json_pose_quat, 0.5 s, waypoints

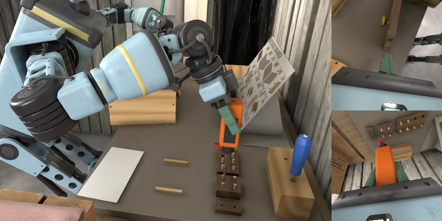R 526 -552 238, 47 -15 -87, 30 95 0, 42. L 463 196 124, -3 -60 -80, -100 4 1, 0. Base. Camera 312 -1072 551, 10 88 -46, 99 -12 0
{"right": {"position": [0.526, -0.552, 0.238], "rotation": [0.255, 0.146, 0.955, -0.041], "gripper": 0.042}, "left": {"position": [0.463, 0.196, 0.124], "rotation": [0.232, 0.657, -0.683, 0.219], "gripper": 0.000}, "base": [0.000, 0.000, 0.000]}

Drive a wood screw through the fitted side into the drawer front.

{"right": {"position": [0.524, -0.552, 0.232], "rotation": [0.255, 0.148, 0.955, -0.037], "gripper": 0.032}, "left": {"position": [0.463, 0.166, 0.103], "rotation": [0.231, 0.653, -0.687, 0.222]}}
